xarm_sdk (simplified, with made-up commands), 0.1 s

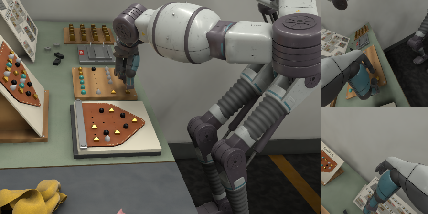R 773 -186 1200, 0 0 -100, 100 0 0, 119, tips 21 -14 152, 30 130 154, 6 130 155. L 561 135 814, 1 5 -100, 10 99 5, 8, tips 24 -38 133, 26 -78 135, 9 -54 93. Camera 1036 1355 1357, -40 -82 -42, -91 41 8
right.set_servo_cartesian([772.8, -186.3, 1200.1, 179.8, 0.1, 90.0])
right.set_gripper_position(850)
right.move_thumb(21.3, -13.6, 151.9)
right.move_index(29.9, 129.6, 153.6)
right.move_middle(5.7, 130.2, 154.5)
left.set_servo_cartesian([561.1, 135.1, 814.0, 177.4, 0.3, 174.2])
left.set_gripper_position(54)
left.move_thumb(23.8, -38.1, 133.1)
left.move_index(26.2, -78.2, 135.1)
left.move_middle(8.9, -54.1, 92.8)

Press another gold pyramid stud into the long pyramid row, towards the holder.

right.set_servo_cartesian([772.8, -186.3, 1200.0, 179.8, 0.1, 90.0])
left.set_servo_cartesian([559.0, 135.7, 809.0, 177.4, 0.4, 174.1])
left.move_thumb(23.9, -37.6, 133.0)
left.move_index(26.2, -78.2, 135.0)
left.move_middle(8.9, -54.1, 93.0)
